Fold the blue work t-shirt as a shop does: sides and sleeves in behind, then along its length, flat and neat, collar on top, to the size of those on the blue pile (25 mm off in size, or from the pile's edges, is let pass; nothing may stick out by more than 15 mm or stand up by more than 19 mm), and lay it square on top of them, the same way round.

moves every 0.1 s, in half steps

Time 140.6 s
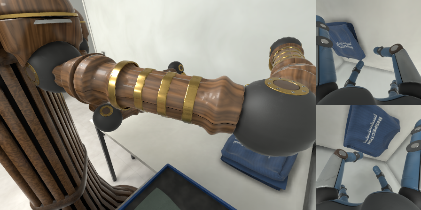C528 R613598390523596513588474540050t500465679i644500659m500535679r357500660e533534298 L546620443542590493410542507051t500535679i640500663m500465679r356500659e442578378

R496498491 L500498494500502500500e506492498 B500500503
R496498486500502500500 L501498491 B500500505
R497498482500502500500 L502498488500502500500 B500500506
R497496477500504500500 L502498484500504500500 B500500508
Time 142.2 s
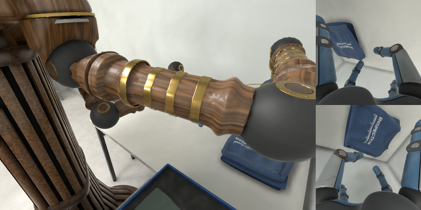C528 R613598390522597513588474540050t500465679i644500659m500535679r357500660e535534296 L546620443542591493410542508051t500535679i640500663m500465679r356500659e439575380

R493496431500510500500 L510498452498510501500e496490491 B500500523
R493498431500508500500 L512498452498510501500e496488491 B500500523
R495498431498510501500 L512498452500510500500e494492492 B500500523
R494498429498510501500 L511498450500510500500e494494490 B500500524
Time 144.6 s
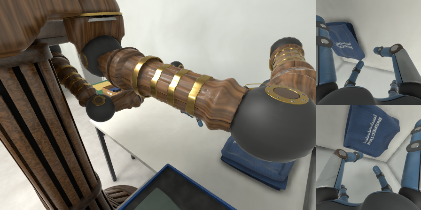C528 R613598390522597514588474540050t500465679i644500659m500535679r357500660e534536298 L546620444541591493410542507051t500535679i640500663m500465679r356500659e435570385

R495496478 L501498482 B500500508
R497498482498502501500 L502498488 B500500506
R498498486 L501498491499502498500 B500500504
R496498491500502500500 L500498494 B500500503
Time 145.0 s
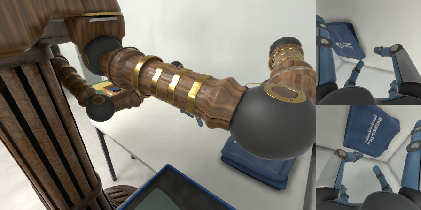C528 R613598390522597513588474541050t500465679i644500659m500535679r357500660e534536299 L546620444542590493410542508051t500535679i640500663m500465679r356500659e435570385

hold
hold
R497496499
hold
hold
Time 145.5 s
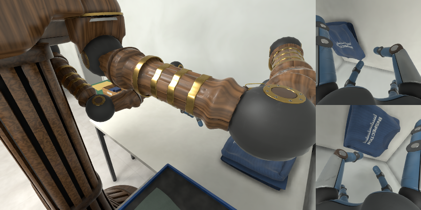C528 R613597390522597513588474540050t500465679i644500659m500535679r357500660e534536299 L546620444542590493410543507051t500535679i640500663m500465679r356500659e435570385

R504508505501508502500t500501500i502500498m500499500r497500497
R510518509502516504500t500505500m500495500
R514524512500520504500
R516526513500522506500t500505500m500495500r497500497
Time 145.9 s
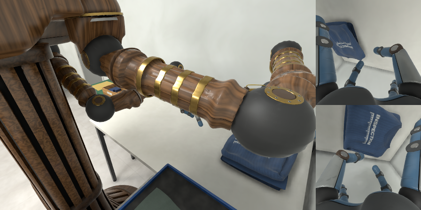C528 R615601392521597511592476531043t500469679i643500660m500532679r357500660e536539302 L546620444542590493410543507051t500535679i640500663m500465679r356500659e435570385

R519528514500524506500t500505498i502500498m500492497r498500498
R521532513500526506500t500501500m500498500r497500497
R522534512500528506500i504500496r495500496e524516536
R525536513500530506500e525514539
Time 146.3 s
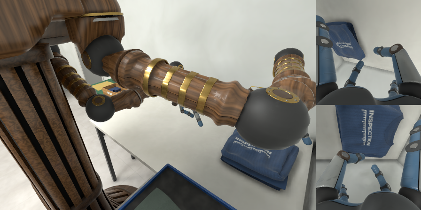C528 R621610395516598508598483509037t500472678i643500660m500528679r356500660e541542309 L546620444542590493410543507051t500535679i640500663m500465679r356500659e435570385

R527538513501530508500
R527540513501532508500r499500499
R531540511500534506500
R531540511500532506500
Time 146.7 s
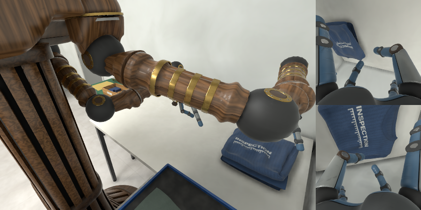C528 R628618397512599505599489487037t500471679i643500660m500528679r354500657e546547319 L546620444542590493410543507051t500535679i640500663m500465679r356500659e435570385

R532538510500530504500
R535538507499530503500e523512549
R537538506496530502500
R538538503496528502500
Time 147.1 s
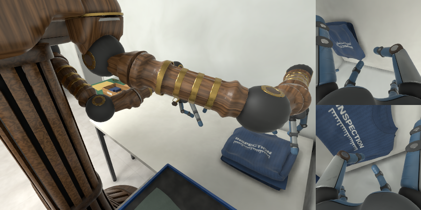C528 R636628399508600502593493465037t500471679i643500660m500528679r354500657e551550329 L546620444542590493410543507051t500535679i640500663m500465679r356500659e435570385

R536538502497528503500
R533538501496528502500
R529538501498524501500
R524536501498520501500
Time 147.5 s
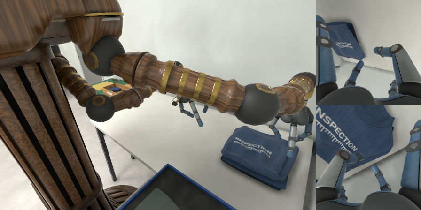C528 R645638399504600498583496445037t500471679i643500660m500528679r354500657e555553341 L546620444542590493410543507051t500535679i640500663m500465679r356500659e435570385

R522534500497516499500
R516536502498510496500e508510540
R512536502498508496500
R511532500498506496500
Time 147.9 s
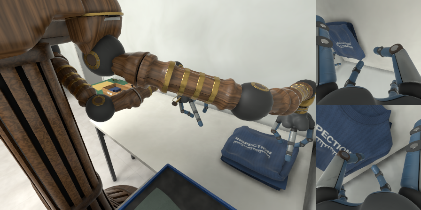C528 R648646399504600497578495438037t500471679i643500660m500528679r354500657e556555349 L546620444542590493410543507051t500535679i640500663m500465679r356500659e435570385

R507528501498506496500
R506522500
R502510499499502498500
hold
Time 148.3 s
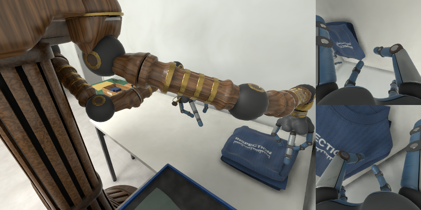C528 R650651400505600496576493436037t500471679i643500660m500528679r354500657e557558353 L546620444542590493410543507051t500535679i640500663m500465679r356500659e435570385

hold
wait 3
R496496500
hold
hold
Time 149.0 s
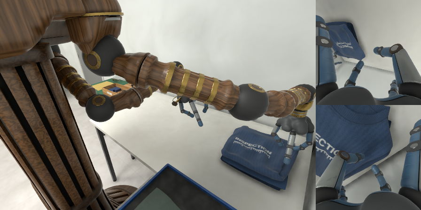C528 R650651399505600496576493436037t500471679i643500660m500528679r354500657e556558353 L546620444542590493410543507051t500535679i640500663m500465679r356500659e435570385

R496502500501500502500
R496510500
R496514502503500503500
R497516499503500503500
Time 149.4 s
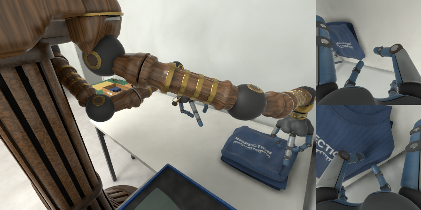C528 R650654400504600497576495436037t500471679i643500660m500528679r354500657e556559355 L546620444542590493410543507051t500535679i640500663m500465679r356500659e435570385

R497518499503500503500
R496518500503500503500
R496514500503500503500
R496510500503500503500
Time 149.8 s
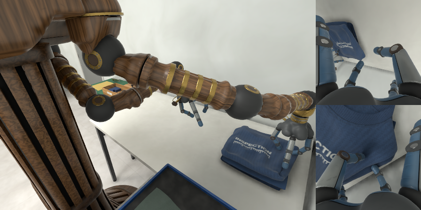C528 R650658400500600500576500436037t500472679i643500660m500528679r354500657e556560359 L546620444542590493410543507051t500535679i640500663m500465679r356500659e435570385

R496504500
hold
hold
Rt500501501i503500497m500497500
Rt500504501m500495500
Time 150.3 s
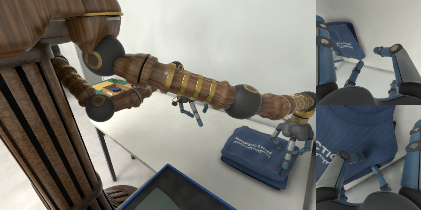C528 R650659400500600500577500436035t500473679i643500660m500527679r354500657e557561360 L546620444542590493410543507051t500535679i640500663m500465679r356500659e435570385

hold
Rt500505500m500495500
Rt500506500m500495500
Rt500506499m500495500
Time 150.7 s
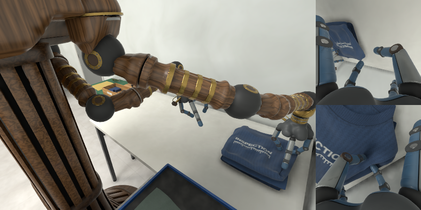C528 R650659400500600501577501436024t500478680i642500661m500522679r354500657e557561360 L546620444542590493410543507051t500535679i640500663m500465679r356500659e435570385

Rt500506500m500494500
Rt500506499m500494499
Rt500506500m500494500
Rt500501499m500494499
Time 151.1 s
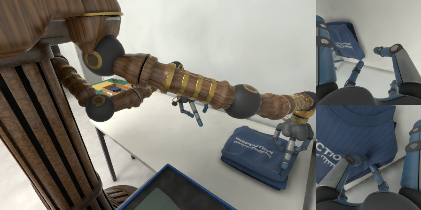C528 R650659400500600501577501436012t500484680i642500661m500515679r354500657e557561360 L546620444542590493410543507051t500535679i640500663m500465679r356500659e435570385

Rm500495500
Rm500494499
Rm500495500
Rm500495500
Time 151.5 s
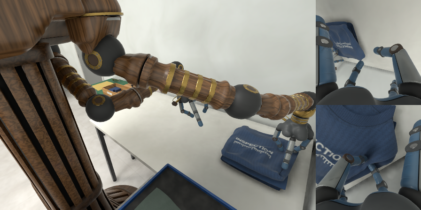C528 R650659400500600501577500436008t500482679i642500661m500510679r354500657e557561360 L546620444542590493410543507051t500535679i640500663m500465679r356500659e435570385

Rm500494501
Rm500494501
Rm500493500
Rt500504499i503500497m500494496r501500501
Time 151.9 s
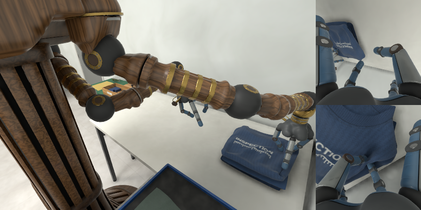C528 R650659400500600500577500436004t500482679i642500661m500505681r354500657e557561360 L546620444542590493410543507051t500535679i640500663m500465679r356500659e435570385

Rt500507497i500500499m500490492r505500504
Rt500510495i496500504m500487491r507500506
Ri493500505r508500506
Ri493500505r508500506
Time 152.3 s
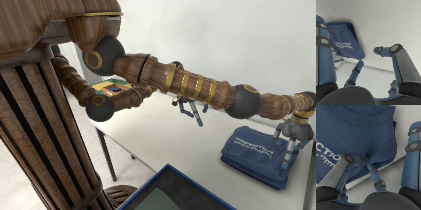C528 R650659400500600500577500436001t500484678i636500666m499504679r361500664e557561360 L546620444542590493410543507051t500535679i640500663m500465679r356500659e435570385

Rt500508496i492500505r508500506
Ri492500505r508500505
Ri492500505r508500505
Ri492500505r508500505
